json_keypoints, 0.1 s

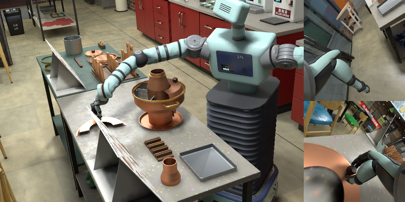R 561 -576 787, 0 0 -100, -34 -94 0, 33, tips 12 16 104, 17 63 105, 3 62 105. L 413 519 855, 0 0 -100, -100 6 0, 81, tips 12 10 103, 18 -89 104, 4 -89 105. Base. Camera 1799 654 1687, -73 -52 -44, -55 83 -7
{"right": {"points": [561.1, -575.6, 907.3, 570.7, -550.5, 787.4, 552.3, -600.6, 787.3], "thumb": [12.4, 16.2, 104.4], "index": [17.5, 62.5, 105.1], "middle": [3.0, 61.8, 104.8]}, "left": {"points": [412.9, 518.1, 975.0, 362.9, 521.8, 855.0, 463.3, 515.5, 855.1], "thumb": [12.5, 10.2, 102.8], "index": [17.6, -89.1, 104.2], "middle": [3.8, -89.4, 105.2]}, "base": [0.0, 0.0, 0.000]}

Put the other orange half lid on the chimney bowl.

{"right": {"points": [561.3, -575.8, 907.5, 568.7, -549.9, 787.6, 554.5, -601.6, 787.5], "thumb": [12.1, 16.2, 104.4], "index": [17.5, 62.6, 105.1], "middle": [3.0, 61.9, 104.8]}, "left": {"points": [412.9, 518.2, 974.9, 362.8, 521.9, 854.9, 463.2, 515.5, 855.0], "thumb": [13.3, 10.6, 103.0], "index": [17.5, -89.0, 104.3]}, "base": [0.0, 0.1, 0.000]}
